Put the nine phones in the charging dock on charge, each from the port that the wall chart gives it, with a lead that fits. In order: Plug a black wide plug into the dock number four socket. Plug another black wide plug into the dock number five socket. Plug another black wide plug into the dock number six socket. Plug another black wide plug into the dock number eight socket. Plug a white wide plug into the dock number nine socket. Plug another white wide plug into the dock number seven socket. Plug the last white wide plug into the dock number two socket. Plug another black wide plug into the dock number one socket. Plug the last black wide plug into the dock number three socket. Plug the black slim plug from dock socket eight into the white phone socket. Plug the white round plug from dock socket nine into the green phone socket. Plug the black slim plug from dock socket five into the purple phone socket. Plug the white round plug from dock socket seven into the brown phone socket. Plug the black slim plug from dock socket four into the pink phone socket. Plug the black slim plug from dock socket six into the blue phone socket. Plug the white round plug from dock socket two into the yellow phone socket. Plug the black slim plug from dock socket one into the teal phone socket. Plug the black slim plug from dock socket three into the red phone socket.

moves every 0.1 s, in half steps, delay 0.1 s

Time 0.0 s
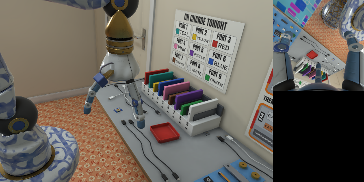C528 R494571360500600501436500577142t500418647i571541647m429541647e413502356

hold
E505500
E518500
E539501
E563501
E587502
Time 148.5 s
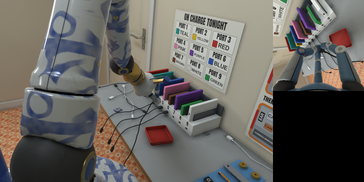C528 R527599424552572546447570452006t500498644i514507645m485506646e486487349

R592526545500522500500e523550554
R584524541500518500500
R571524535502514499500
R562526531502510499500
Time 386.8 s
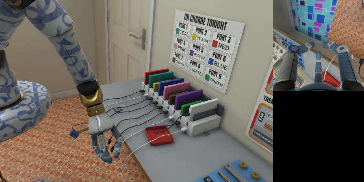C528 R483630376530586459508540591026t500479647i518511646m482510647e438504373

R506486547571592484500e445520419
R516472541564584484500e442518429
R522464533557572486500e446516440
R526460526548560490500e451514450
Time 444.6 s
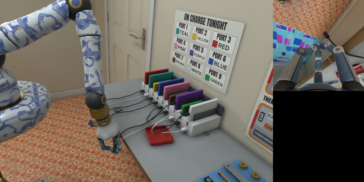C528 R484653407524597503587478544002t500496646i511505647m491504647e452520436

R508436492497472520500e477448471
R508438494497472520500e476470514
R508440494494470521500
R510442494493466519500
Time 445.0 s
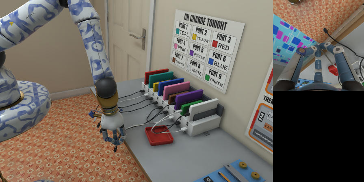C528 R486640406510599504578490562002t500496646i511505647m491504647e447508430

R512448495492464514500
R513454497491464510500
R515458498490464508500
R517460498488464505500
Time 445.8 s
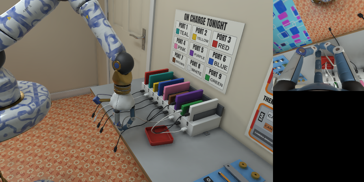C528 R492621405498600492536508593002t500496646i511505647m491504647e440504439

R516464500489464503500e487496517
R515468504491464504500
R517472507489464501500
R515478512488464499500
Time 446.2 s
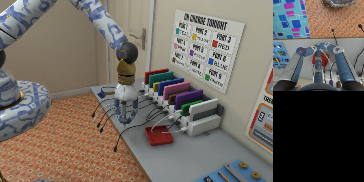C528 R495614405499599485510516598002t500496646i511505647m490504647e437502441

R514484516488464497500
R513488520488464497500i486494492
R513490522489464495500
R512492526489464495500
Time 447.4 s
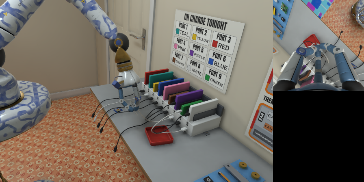C528 R503608417526592471446539574002t500496646i511505646m490504647e426498450

R501500498501500498500
hold
hold
R506496510494486498500
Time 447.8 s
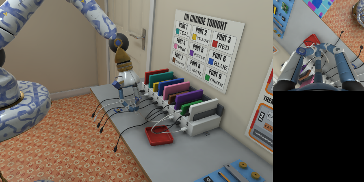C528 R504608417527592471446539574002t500496646i511505646m490504647e426498449

R509494519491470496500
R512492524489464493500
R512492524489464493500
R514496524490464491500
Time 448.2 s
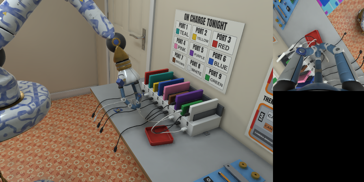C528 R506607421536589472434545559002t500496646i511505646m490504647e424497450

R514498524492464490500
R516496525493464488500
R516498525495466488500
R518500525495466486500
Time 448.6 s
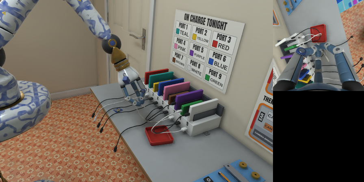C528 R510606427549584478424554537002t500496646i511505646m490504647e422495450

R519500524496466484500
R518500525498464485500
R519502524498464485500
R520504526498464485500
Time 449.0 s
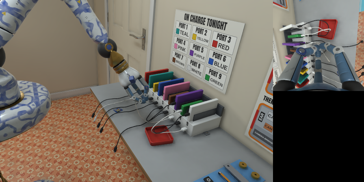C528 R514606432562578490424562516002t500496646i511505646m490504647e423494448

R519510528498464485500e525506476
R521516528500466485500e533512476
R524522527500466485500
R525530531502464486500
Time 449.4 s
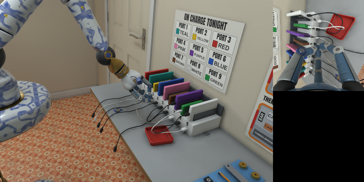C528 R519608439570571505429571496002t500496646i511505646m490504647e428496444

R528536534504464486500
R528540534504464486500
R526540534503466488500
R527536530503470490500
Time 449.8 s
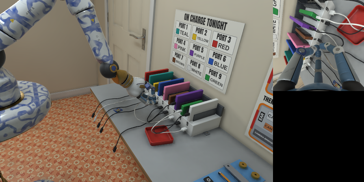C528 R524616447573564525440577480002t500496646i511505646m490504647e438504442

R530532527503476490500
R533522523502486494500
R538514522501492496500i486495493
R538508520
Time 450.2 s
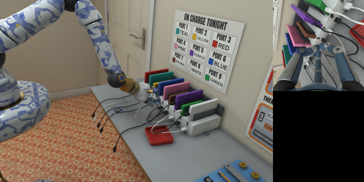C528 R531621453572559536447580473002t500496646i511505646m490504647e446513441

R535506516
R522502510
hold
hold
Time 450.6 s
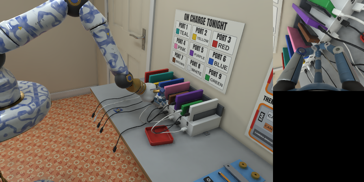C528 R537622456572559537448581472002t500496646i511505646m490504647e448517441

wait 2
Rt500509495i484494491m517491490
R502500501501500498500t500510495i483493491
hold
R504498501503498497500
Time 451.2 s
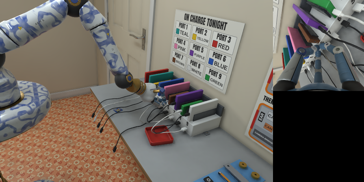C528 R537622456572558537449581473002t500496646i511505646m490504647e448517441

hold
R502498501501498496500
R502498501
R504500501501500498500
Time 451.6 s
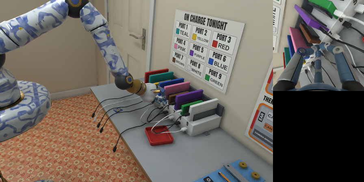C528 R538622456573556539451583473002t500496646i511505647m490504647e449518441

hold
R504500501501500498500
hold
R501500502
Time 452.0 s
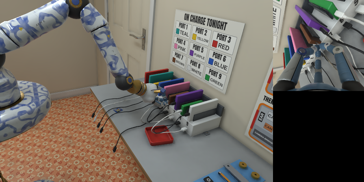C528 R538622457574555539451583473002t500496646i511505647m490504647e449519441

R501500502
R501500502
R501502502
R503502503
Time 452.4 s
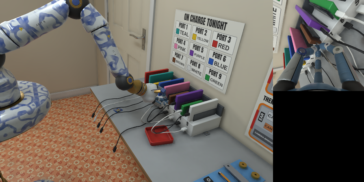C528 R539622457574555539452583473002t500496646i511505647m490504647e449519442

R505500503
Rt500509494m518492489
R507500504
R507500504
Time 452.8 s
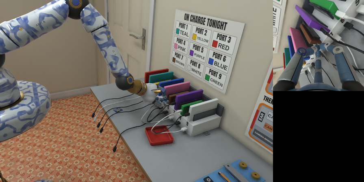C528 R539622457574555539452583473001t500497645i511506647m491505647e449519442

R507500504
hold
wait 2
R500502500t500507496i484493491m517491490
R492502498
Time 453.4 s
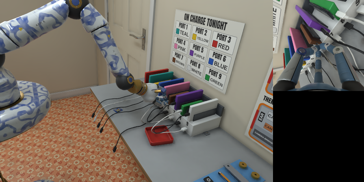C528 R539622457574556539451583473001t500497645i511506647m491505647e449519442

R489500495i485494491m516492490
R486498492
hold
Rt500507496i485495493m516494491
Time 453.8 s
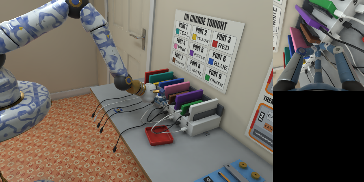C528 R537622456574555539452583473002t500496645i511505646m491504647e449518442

hold
hold
hold
hold
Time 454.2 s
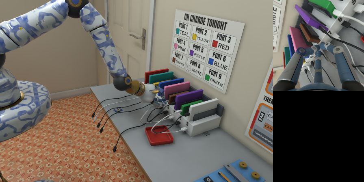C528 R537622456574555539452583473002t500496645i511505647m491505647e449518442

R500500500502500501500t500508495i483493490m517492489
R501500502502498499500m518492489e505500489
R501500502503498497500
R502498499
R502498501504498499500
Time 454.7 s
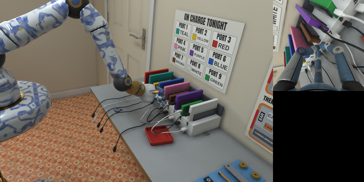C528 R537622456574554540453584474002t500496645i511505647m491504647e449518440

R502498501505498497500
R502500501
R502500501502500499500
R502500501502500499500
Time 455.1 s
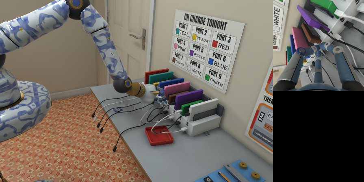C528 R537622456574552542454586476002t500496645i511505647m491504647e450519440

R502500501503498497500
R503500503
hold
R502500501
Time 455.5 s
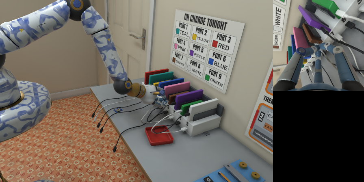C528 R538622457575550544456587477002t500496645i511505647m491504647e451520439

R501500502
R503502503
hold
R501500502
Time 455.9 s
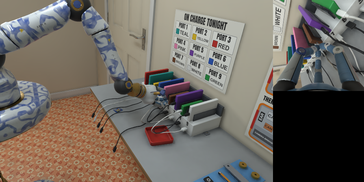C528 R539622457575550544456587477002t500496645i511505646m491504647e451521439

R501500502
R503500503
R505500503
R505500503
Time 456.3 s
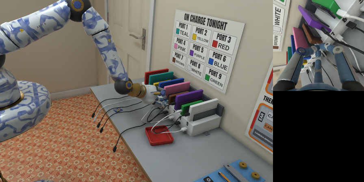C528 R539622457575550543456587477001t500496645i511505646m491504647e451521440

R505498503
hold
hold
hold
